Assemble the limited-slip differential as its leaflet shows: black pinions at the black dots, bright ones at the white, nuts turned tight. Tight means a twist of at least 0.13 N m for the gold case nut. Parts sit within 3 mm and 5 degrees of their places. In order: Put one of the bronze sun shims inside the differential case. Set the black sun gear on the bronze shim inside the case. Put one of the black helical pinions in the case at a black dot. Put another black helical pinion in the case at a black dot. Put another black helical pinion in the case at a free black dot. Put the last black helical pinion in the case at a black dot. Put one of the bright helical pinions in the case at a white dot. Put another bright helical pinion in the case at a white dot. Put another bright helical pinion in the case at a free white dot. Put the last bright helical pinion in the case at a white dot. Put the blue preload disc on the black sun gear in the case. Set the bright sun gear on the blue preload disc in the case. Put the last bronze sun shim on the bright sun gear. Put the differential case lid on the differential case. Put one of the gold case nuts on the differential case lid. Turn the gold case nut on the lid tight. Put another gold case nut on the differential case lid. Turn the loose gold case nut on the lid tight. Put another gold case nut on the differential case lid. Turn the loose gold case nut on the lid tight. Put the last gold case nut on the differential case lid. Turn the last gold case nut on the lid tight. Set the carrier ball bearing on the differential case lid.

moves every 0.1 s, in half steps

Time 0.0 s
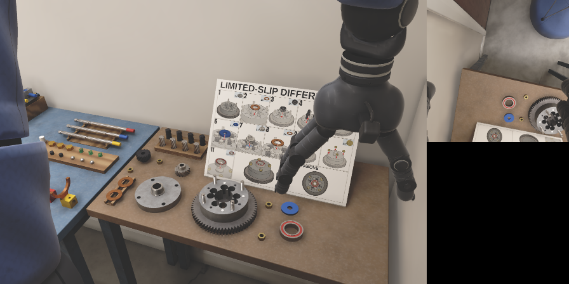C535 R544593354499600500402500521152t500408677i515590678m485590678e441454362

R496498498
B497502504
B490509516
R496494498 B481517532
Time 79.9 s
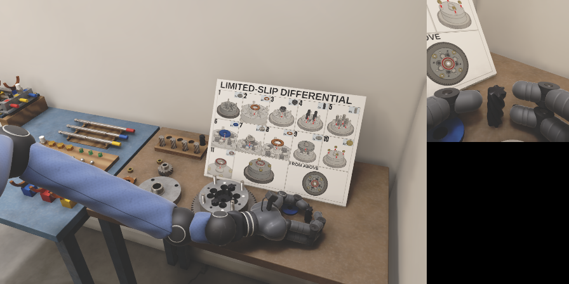C535 R555673414591521535536500407033t500471659i515526661m485526660e376612411

hold
hold
hold
hold
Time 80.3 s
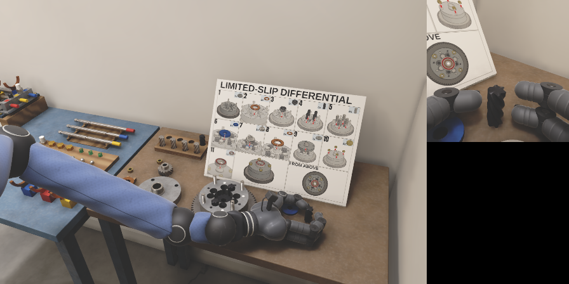C535 R555673414591521535536500407035t500470659i515528661m485527660e376612411

R489492495
R477484491
R470474485
R468464485
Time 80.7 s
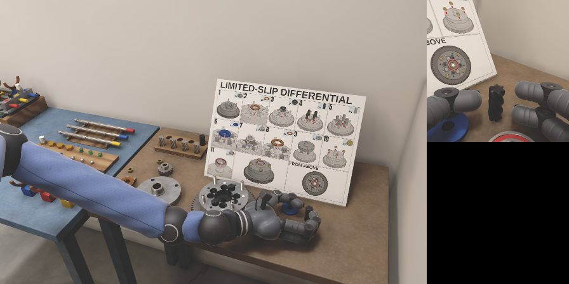C535 R550670412591521535536500407035t500470659i515528661m485527660e372611410

R479450488e482466504
R489436495e491452509
R510440501e511456513
R529460509e530474513
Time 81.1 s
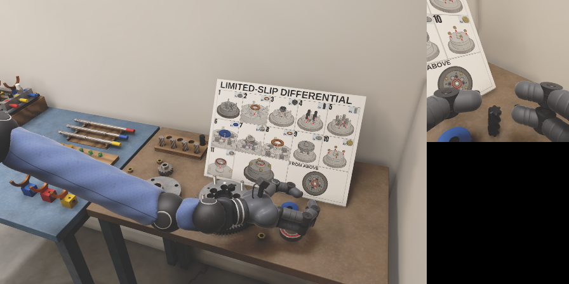C535 R550659412591521535536500407035t500470659i515528661m485527660e369602412

R537474510495500511500
R527482507489500527500
R515476504484500540500e559342528
R504476502483500546500e575326520
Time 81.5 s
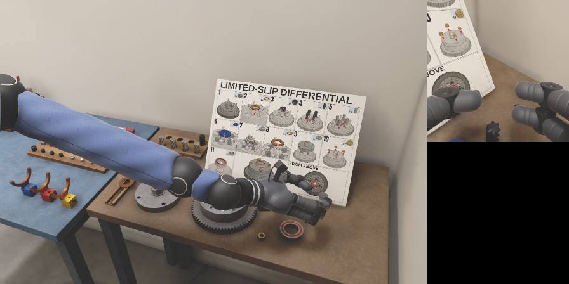C535 R555656414585541532535500406035t500470659i515528661m485527660e378583416

R502476500483500548500e592326510
R502478498481500550500e602330497
R504476500478500557500
R504474502477500561500
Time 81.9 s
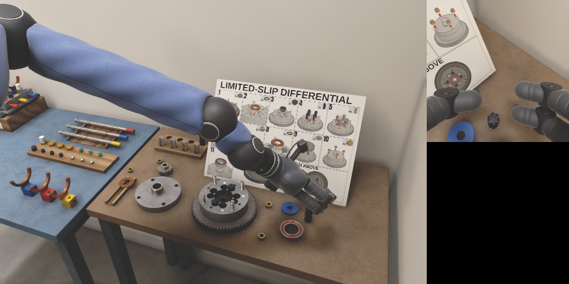C535 R555653414565572524535500406035t500470659i515528661m485527660e397549416

R504472502477498561500
R504474500479498561500e646396459
R506476497478500559500e650416455
R506478497480500553500
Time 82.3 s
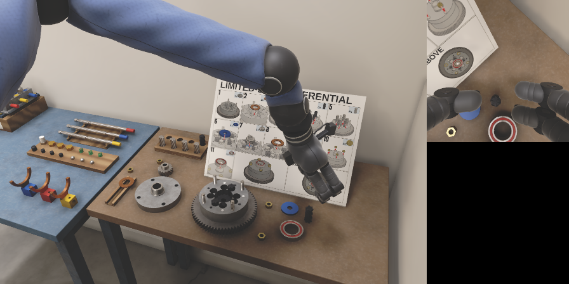C535 R555650415535593513536500407035t500470659i515528661m485527660e423526409

R504482498481500548500
R504484498485500542500
R506486497488500534500
R504490498491500525500
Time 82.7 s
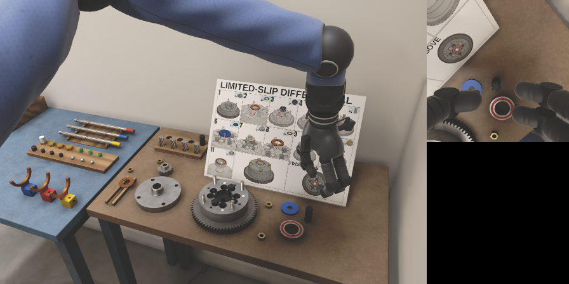C535 R555647414507600502536500407035t500470659i515528661m485527660e446520400

R500494498494500515500
R500494498499500506500
hold
hold
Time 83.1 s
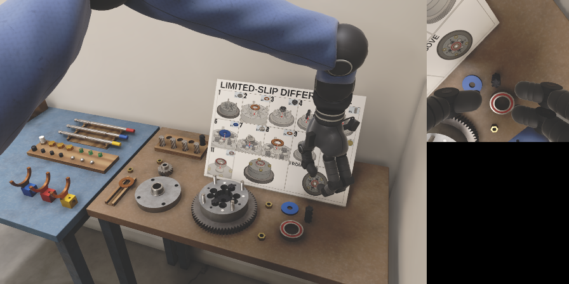C535 R555646414500600500536500407035t500470659i515528661m485527660e452519397

hold
hold
R500498498
hold
R500498496
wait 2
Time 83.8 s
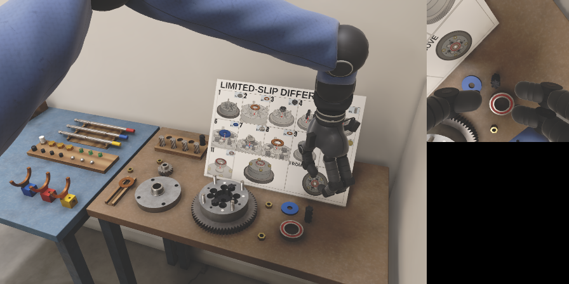C535 R556647414500600500536500407035t500470659i515528661m485527660e452519397

R498496498
Rt500497504i500504504m500504504
Rt500482514i500519514m500520514
Rt500458520i500542519m500543519
Rt500451515i500554513m500555513
Rt500457504i500539505m500539505
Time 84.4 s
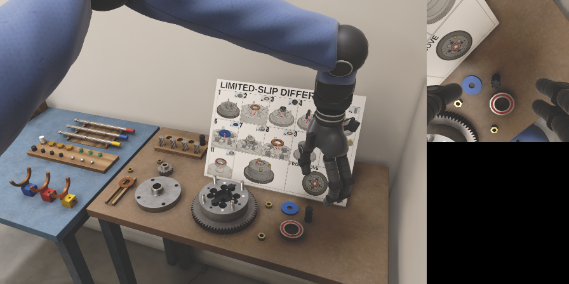C535 R556647414500600500536500407110t500434679i515566680m485566680e452519397

Rt500476498
Rt500488497i500510498m500510498
hold
Rt500500499i500501499m500501499
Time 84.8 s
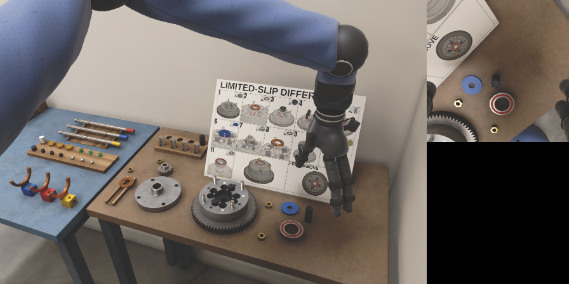C535 R556647414500600500536500407152t500409677i515589678m485589678e452519397

Rt500510500i500489500m500489500
Rt500512500
Rt500512500i500489499m500489499
Rt500509499i500490499m500490499
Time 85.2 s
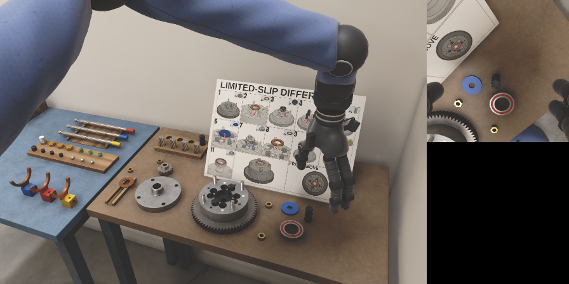C535 R556647414500600500536500407135t500421677i515578679m485578679e452519397

Rt500507500i500489500m500489500
Rt500505500i500488500m500488500
Rt500506500i500488500m500488500
Rt500507500i500489500m500488500
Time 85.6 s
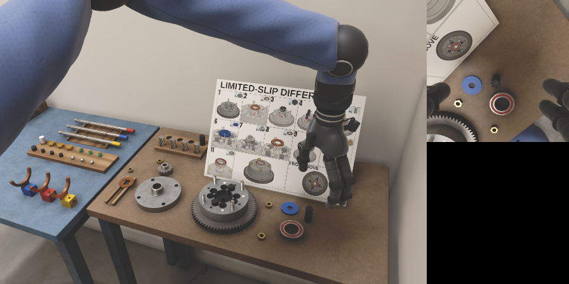C535 R556647414500600500536500407113t500429677i515564678m485564678e452519397

Rt500508500i500488500m500488500
Rt500508500i500488500m500488500
Rt500509500i500488500m500488500
Rt500509500i500488500m500488500
